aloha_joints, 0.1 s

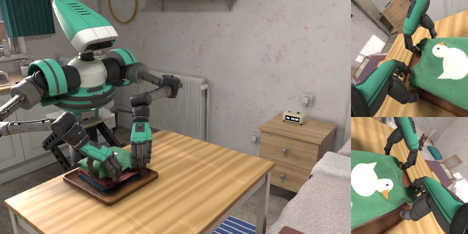R joints 48 69 -32 106 85 -63 -18, 535 -288 64, 0 0 -100, 74 67 0, 63, tips 15 8 124, 21 86 125, 4 86 125, -12 86 122, -28 88 109. L joints 89 11 -80 86 59 -62 30, 542 -142 67, -1 -2 -100, -69 72 0, 62, tips 15 -8 124, 21 -86 125, 4 -85 125, -12 -86 122, -27 -84 111. Torso joints 171. Base. Camera 1339 -851 604, -61 71 -33, 76 65 -2
[1.548, 0.199, -1.399, 1.498, 1.034, -1.086, 0.524, 0.65, 0.015, -0.008, 0.124, 0.021, -0.086, 0.125, 0.004, -0.085, 0.125, -0.012, -0.086, 0.122, -0.027, -0.084, 0.111, 0.832, 1.202, -0.567, 1.842, 1.487, -1.099, -0.312, 0.66, 0.015, 0.008, 0.124, 0.021, 0.086, 0.125, 0.004, 0.086, 0.125, -0.012, 0.086, 0.122, -0.028, 0.088, 0.109, 0.171, 0.000, 0.000, 0.000]

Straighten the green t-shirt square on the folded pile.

[1.549, 0.199, -1.396, 1.486, 1.041, -1.083, 0.510, 0.65, 0.015, -0.008, 0.124, 0.021, -0.086, 0.126, 0.004, -0.085, 0.125, -0.012, -0.086, 0.122, -0.027, -0.086, 0.110, 0.847, 1.186, -0.569, 1.823, 1.484, -1.112, -0.320, 0.66, 0.015, 0.007, 0.124, 0.020, 0.086, 0.125, 0.004, 0.086, 0.125, -0.012, 0.086, 0.122, -0.028, 0.088, 0.109, 0.171, 0.000, 0.000, 0.000]
